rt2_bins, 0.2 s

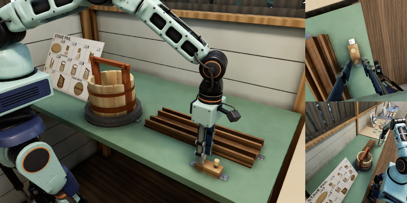R 271 -593 61, -1 1 -100, -100 -1 1, 38. Base. Camera -306 -837 545, 71 54 -45, 60 -80 -1

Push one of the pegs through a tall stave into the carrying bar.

0 128 128 128 128 128 128 255 128 128 128
